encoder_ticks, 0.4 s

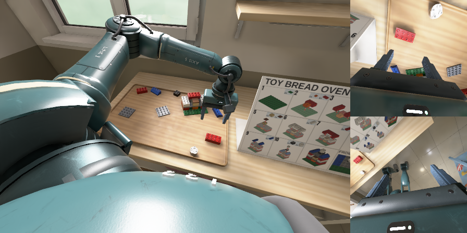R joints -21 137 35 106 -47 83 -143, 396 -264 329, 0 0 -100, 0 -100 0, 110. L joints 99 38 -108 103 -85 77 -92, 454 153 105, -1 0 -100, -42 91 0, 76. Torso joints 369. Base. Head 40 48. Camera 90 51 495, 52 43 -74, 64 -77 0
1814,3608,2449,3256,1516,2998,419,110,3179,2481,823,3215,1083,2922,996,76,369,0,0,2048,2502,2591

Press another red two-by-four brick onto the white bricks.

1814,3607,2449,3257,1516,2997,420,110,3124,2432,804,3246,1019,2871,1033,76,369,0,0,2048,2502,2591
